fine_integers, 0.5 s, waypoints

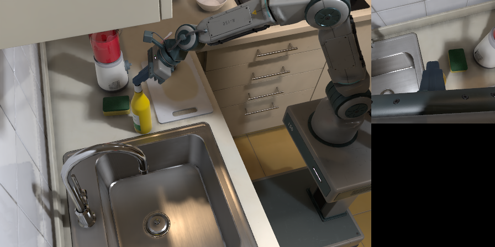R 668 -209 1141, 70 -14 -70, -19 -98 0, 0. Camera 752 599 1993, -17 -57 -80, -96 27 1
66822,-20853,114095,28119,-2619,11900,0

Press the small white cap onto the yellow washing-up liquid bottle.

67498,-20967,111118,28215,-2613,11770,11
